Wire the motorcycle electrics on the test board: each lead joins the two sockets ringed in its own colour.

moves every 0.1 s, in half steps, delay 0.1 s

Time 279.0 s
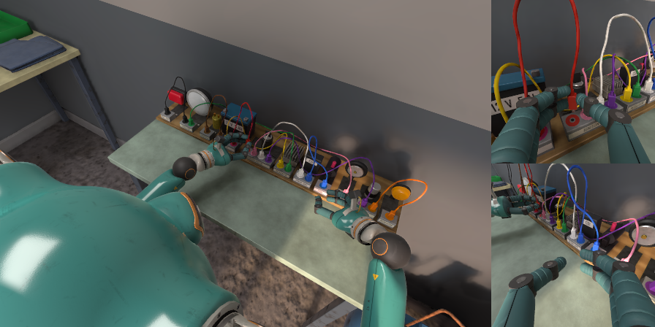C550 R564655349473550582595500531020t500481645i512518647m488518647e557650234 L507660407578511561560514421007t500512645i512488646m488487647e410668320

hold
L499506501501498499500
L497512503e499500496
L497516503501500499500e499500499
L497516506e499500499
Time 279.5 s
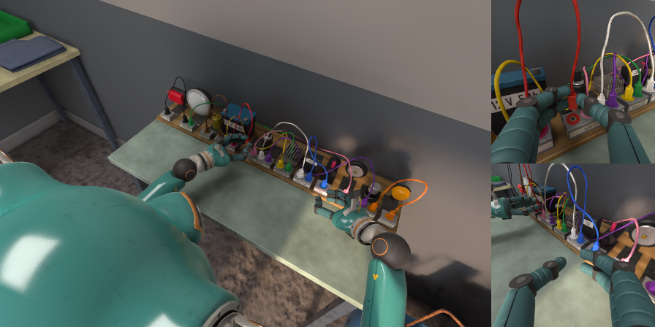C550 R564655349473550582595500531020t500481645i512518647m488518647e557650234 L507661407578510562560514422007t500512645i512488646m488487647e409668319

L497522503e499500499
L500522500e499500496
L501518499e501500496
L501514499e501502496
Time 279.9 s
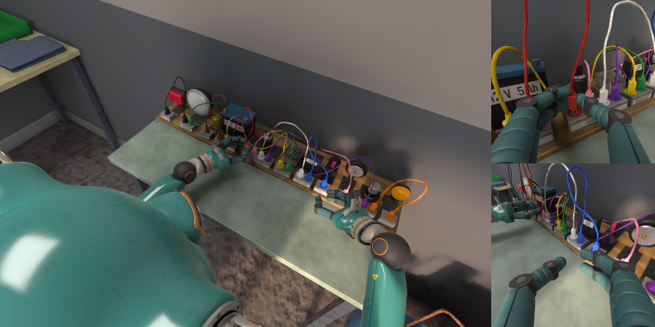C550 R564655349473550582595500531020t500481645i512518647m488518647e557650234 L506665407578509562560514421007t500512645i512488646m488487647e409668319

L500514500t500492497i500505498m500508497e500502497
Lt500491496i500506498m500509497e501500499
Lt500490495i500507497m500510496
Lt500490496
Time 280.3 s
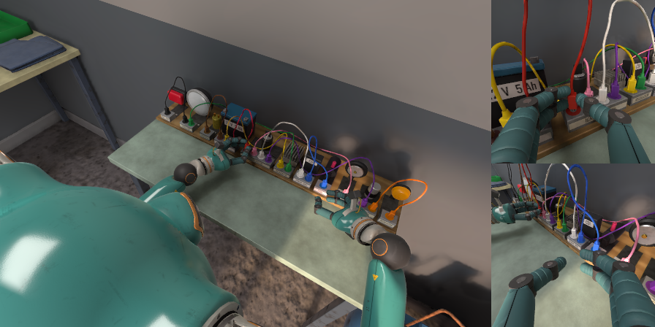C550 R563655349473550582595500531020t500481645i512518647m488518647e557650234 L507666407578509562560514421007t500512645i512488646m488487647e410668318

hold
L499516501t500485493i500511495m500514494
L500530500497500503500t500479489i500516493m500519492e504502493
L500536500496500504500e510502490
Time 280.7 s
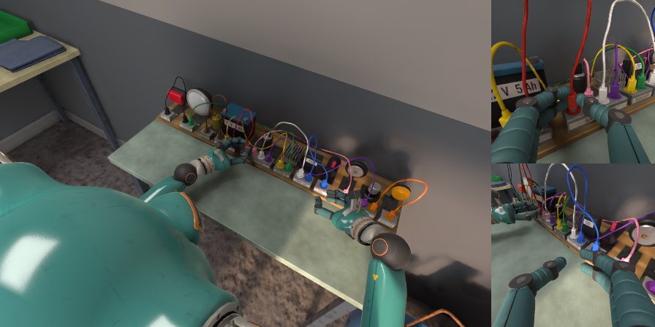C550 R563655349473550582595500531020t500481645i512518647m488518647e557650234 L507666407578508562560514422006t500511645i512489646m488487647e409668318

L500536500494500506500t500479489i500516493e507500490
L501528501494500509500e513498490
L503526503490500513500m500519491e525498483
L501528501493502510500e513500490
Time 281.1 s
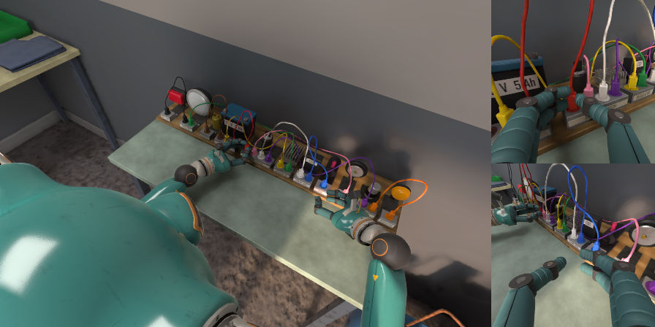C550 R563654349473550582595500531020t500481645i512518647m488518647e557650234 L507668407578509562561514422005t500510644i512488646m488487647e412668316

L499530499503502497500
L497530500504500493500
L499528501497500503500
L500528500492502511500
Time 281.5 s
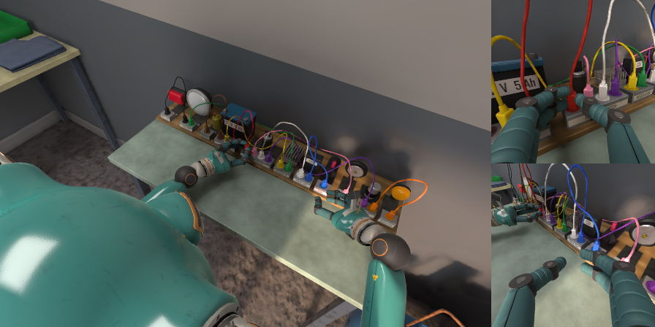C550 R563655349473550582595500531020t500481645i512518647m488518647e556650234 L507668407578506562561514422005t500510644i512488646m488487647e411668317

hold
hold
hold
L500518500
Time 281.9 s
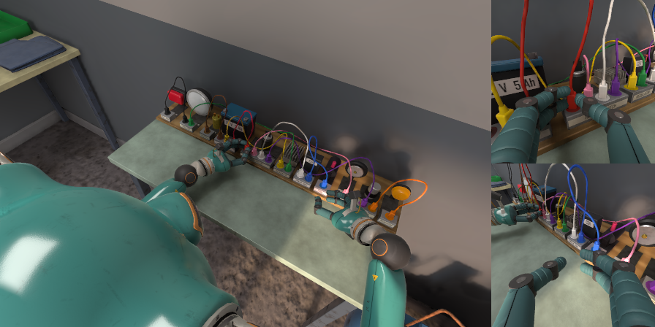C550 R563655349473550582595500531020t500481645i512518647m488518647e557650234 L507668407578509562560514422005t500510644i512488646m488487647e412668316

L500508500t500481490i500516493m500518492
L500504500t500487493i500511495m500514494
L500502500t500498498i500503499m500505498
L497502497499500501500t500506501i500497501m500498500
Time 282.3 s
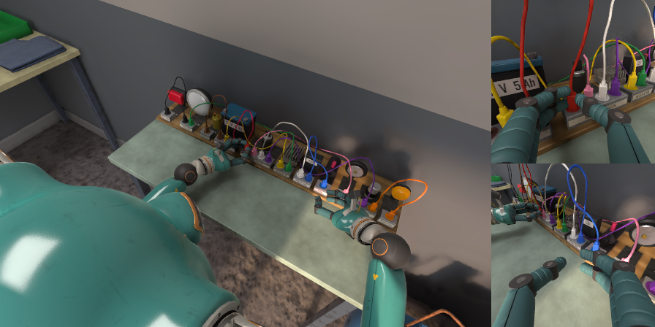C550 R563655349473550582595500531020t500481645i512518647m488518647e557650234 L507667407578511561560514421006t500511644i512488646m488487647e413668315

L491500492t500506501i500496501m500497500
L476494479500504500500t500506501i500496501
L460488469500510500500t500503501
L453484462500518500500i500499500
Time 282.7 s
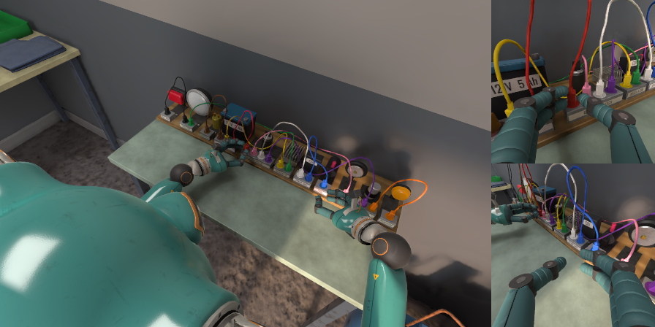C550 R564654349473550582595500531020t500481645i512518647m488518647e557650234 L503666404579511560558514420016t500517645i512485647m488484647e411668313

L453480460499524501500t500502500i500498500m500498500e406500523
L456476457496522504500t500501500i500498500e424496510
L460474455490516507500
L461472457485508513500
